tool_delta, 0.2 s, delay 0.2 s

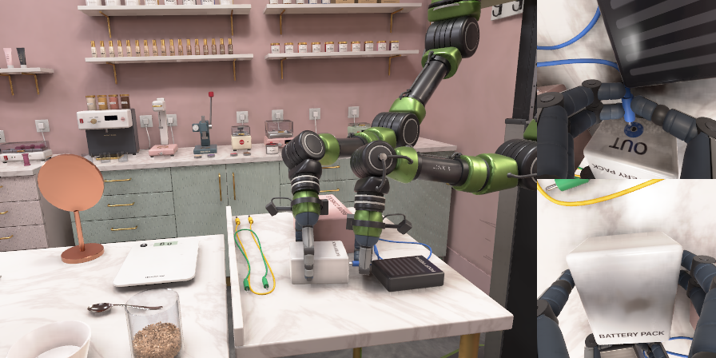R 70 363 745, 0 100 0, 2 0 100, 107, tips 0 -63 146, 12 60 146, -12 61 147. L 193 385 748, 1 95 31, -23 31 -92, 4, tips 0 13 127, 12 -9 130, -12 -8 130. Base. Camera 401, -1 24 97, 100 3 0

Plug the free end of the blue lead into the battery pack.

R500500500500500500487t500506500i500491500m500492500 L501501501500500500496t500493497i500507496m500506496 B500500500
